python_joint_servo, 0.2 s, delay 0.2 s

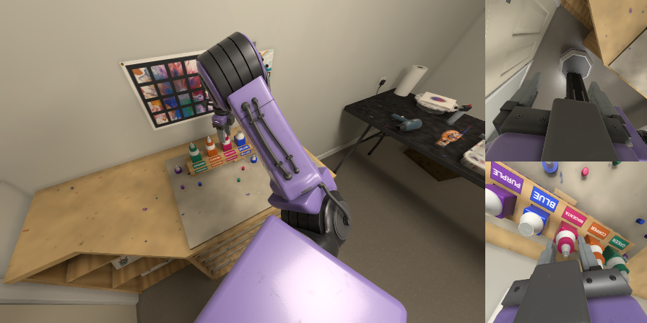R joints 137 2 -34 87 44 -67 141, 513 -462 1009, 0 0 -100, -27 96 0, 45. L joints 156 53 62 114 -1 -125 101, 360 201 1229, 0 0 -100, 0 -100 0, 94. Torso joints 766. Base. Head -52 48. Camera 99 -62 1480, 41 -52 -75, -79 -62 0
right.servo_j([2.389, 0.030, -0.602, 1.522, 0.771, -1.177, 2.453])
right.gripper.move(0.045)
left.servo_j([2.722, 0.917, 1.091, 1.997, -0.019, -2.188, 1.755])
left.gripper.move(0.094)
torso.move(0.766)
base.move(0.000, 0.000, 0.000)
head.move(-0.907, 0.846)

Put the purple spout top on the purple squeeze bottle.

right.servo_j([2.568, 0.027, -0.504, 1.565, 0.625, -1.255, 2.000])
